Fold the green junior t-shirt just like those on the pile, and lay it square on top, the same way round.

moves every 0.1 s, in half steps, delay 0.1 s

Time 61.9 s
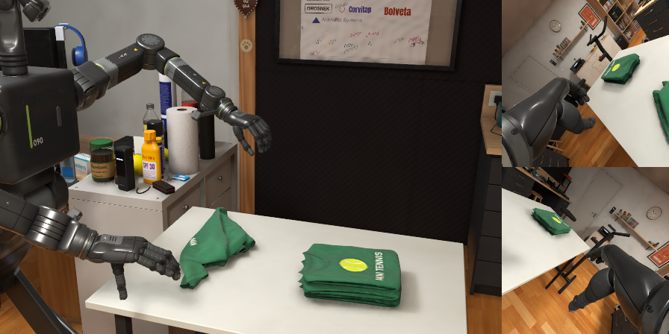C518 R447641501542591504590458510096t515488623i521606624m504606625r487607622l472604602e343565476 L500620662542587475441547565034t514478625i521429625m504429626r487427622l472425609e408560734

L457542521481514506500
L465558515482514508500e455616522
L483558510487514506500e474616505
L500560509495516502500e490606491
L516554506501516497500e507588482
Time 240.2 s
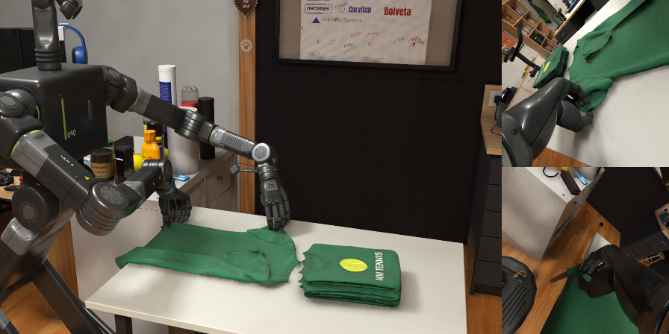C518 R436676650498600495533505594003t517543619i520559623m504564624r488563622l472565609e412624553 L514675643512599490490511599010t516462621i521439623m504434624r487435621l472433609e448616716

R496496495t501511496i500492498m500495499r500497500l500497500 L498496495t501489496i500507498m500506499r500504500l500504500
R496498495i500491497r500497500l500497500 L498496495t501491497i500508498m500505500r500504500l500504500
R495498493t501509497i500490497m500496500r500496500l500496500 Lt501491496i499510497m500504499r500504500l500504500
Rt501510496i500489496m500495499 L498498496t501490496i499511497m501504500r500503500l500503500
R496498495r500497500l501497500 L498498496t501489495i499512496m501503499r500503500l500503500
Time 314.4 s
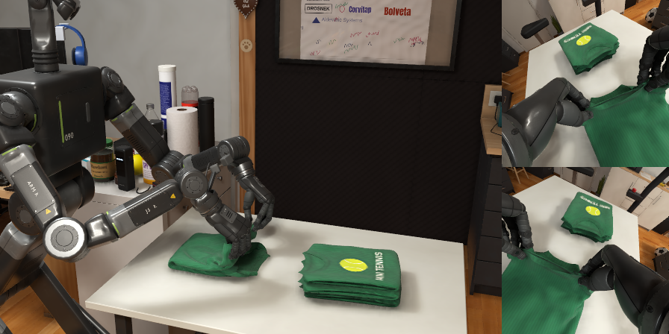C518 R490660573499595531594512468000t514537626i520552626m504553626r487547621l472548609e397635538 L501661606479595476406488532000t515465625i521450626m503449625r487453621l472451609e435641676

R505530498502500510500 L505528498504500509500
R504518498 L504516498
L500504500
hold
hold
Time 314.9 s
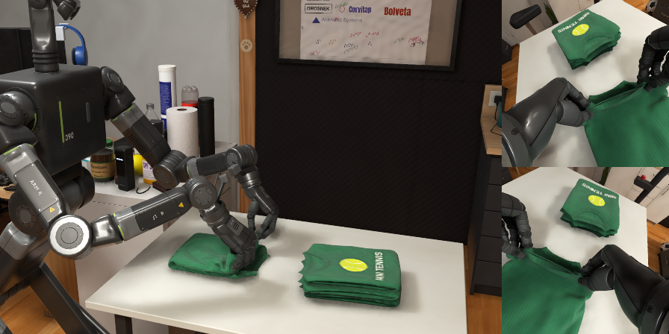C518 R491666573494594533593517468000t514537626i520552626m504553626r487547621l472548609e398635539 L502666606475594478407482532000t515465625i521450626m503449625r487453621l472451609e436640674

hold
R497498499
R496496500 L498496501
hold
L496496502
hold
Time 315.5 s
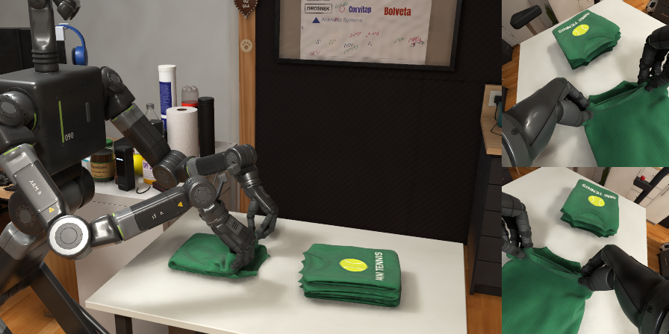C518 R491665573494594533593517468000t514537626i520552626m504553626r487547621l472548609e398635539 L502665606475594478407483532000t515465625i521450626m503449625r487453621l472451609e435640674

hold
hold
R500504500 L500504500
R500510500 L502512499
R502516499 L502516499
R501518497 L502516499
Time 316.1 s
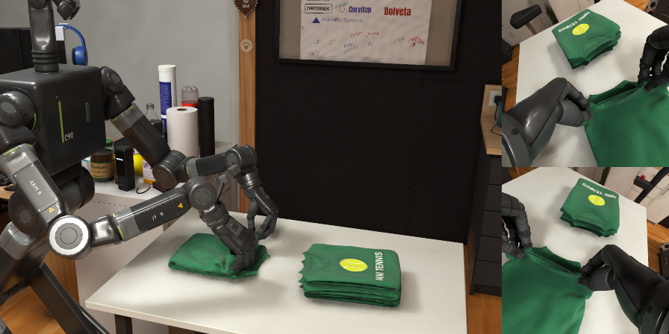C518 R491667573494594533593517468000t514537626i520552626m504553626r487547621l472548609e398635539 L503667606475594478407483532000t515465625i521450626m503449625r487453621l472451609e435641674

R501516497 L502516499
R502514499l500501500 L502514499
R502508499499500498500t504529488i499485494m501493496r500502501l500503500 L502508499499500498500t503471488i498513494m501506497r500498500l500497500
R502502499498500496500t502515495i500494498m500497498r500504500l500504500 L502502499498500496500t501485495i500501499m501501499r500495500l499495500
R504498498498500495500t501499498i502505499m500505499r500510500l499510500 L504498498498500495500t501500499i501494499m501492500r500491500l500489500
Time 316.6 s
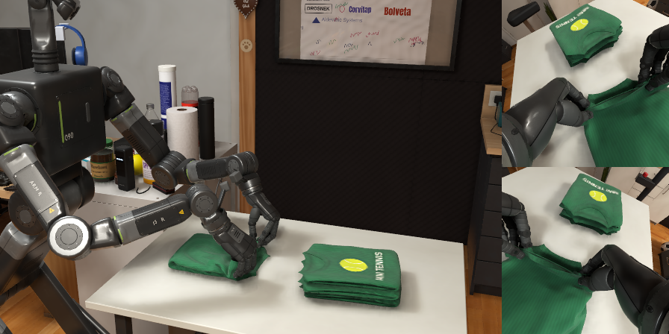C518 R492671572495594533593516468000t514537626i519552626m504553626r487548622l472550609e397636540 L503671606475594477407483532001t514465625i519448626m504449625r487452621l472450609e434641674

R504498498499500494500t501504498i502501499m500500499r500505500l500504500 L504498498498500495500t501497499i502498499m500497500r500494500l500495500
R504498498499500494500t501498499i501508500m500505500r500507500l500506500 L504498498499500494500t500503499i501493499m500493500r500492500l501494500
R504498498498500495500t501499499i501504499m500502500r500503500 L504498498499500494500t500501500i500496500m500496500r500496500l501496500
R504498498498500495500t501493499i500508498m500508500r500508500l500506500 L504498498498500495500t500507499i500490499m500492499r500492500l500491500
R502498499498500495500t500497500i500501500m500502500r500503500l500503500 L503498501498500495500t500503500i500497500m500498500r500496500l500496500
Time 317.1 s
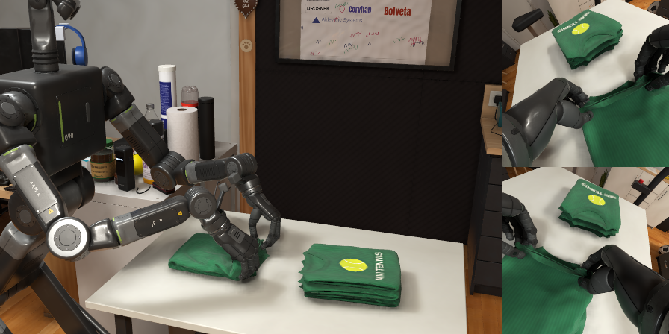C518 R494671572499595531594511468008t515536624i522559625m504558625r487558621l472559609e396636540 L505671605480595476406488532011t515466624i521440625m504440625r487441621l473439609e434642675

R501498497498500495500t500493501i499505501m500506500r500507500l500507500 L502498499498500495500t500507500i500495500m500495500r500493500l500493500
R502500499498500495500 L504498498498500495500t500504500l500496500
R504500498499502494500t500493500i500507500m500507500r500508500l501508500 L504500498498500495500t500506500i500495500m500494500r500494500l500494500
R504498498t500499500i500501500m500501500r500501500l500502500 L504498498498500495500t500502500i500498500m500498500r500498500l500497500
R504494498499500498500t500495500i500505500m500505500r500505500l500506500 L502496499t500505500i500496500m500495500r500495500l500495500
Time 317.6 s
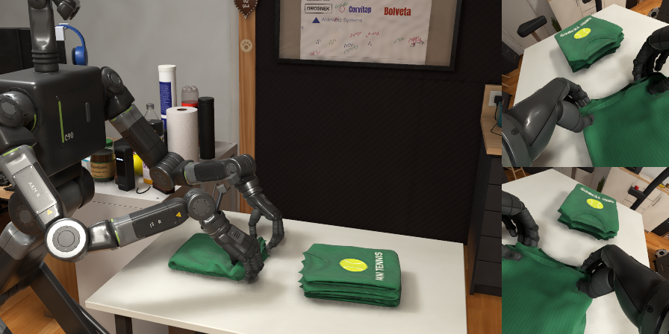C518 R495671571504595530594506468023t515528625i521566626m504566625r487567621l472568609e396637540 L506671605484595474406493533025t515473624i521433625m504433625r487432621l472431609e433642675

R504490498t500498500i500501500m500502500r500501500l500502500 L502490499t500503500m500497500r500497500l500497500
R502490499t500493500i500506500m500507500r500507500l500507500 L504488498t500505500i500495500m500495500r500495500l500495500
R502490499t500498500i500501500m500501500r500501500l500501500 L504490498i500497500m500498500r500498500l500498500
R502490499t500494500i500506500m500505500r500506500l500505500 L501492497t500505500i500495500m500495500r500495500l500495500
R499490498t500498500i500502500m500501500r500501500l500501500 L499492498t500503500i500498500m500497500r500497500l500497500
